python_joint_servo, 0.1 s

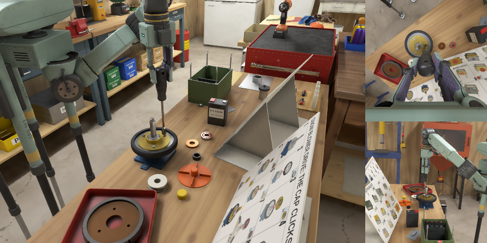R joints -41 119 61 93 57 115 158, 631 -105 283, -1 1 -100, 71 70 0, 31. Torso joints 610. Base. Camera 856 -794 570, -20 83 -53, 98 22 -2
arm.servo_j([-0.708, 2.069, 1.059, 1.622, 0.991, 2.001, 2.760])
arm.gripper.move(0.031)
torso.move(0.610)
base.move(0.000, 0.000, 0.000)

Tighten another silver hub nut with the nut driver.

arm.servo_j([-0.753, 2.151, 1.121, 1.619, 0.930, 1.929, 2.372])
arm.gripper.move(0.022)
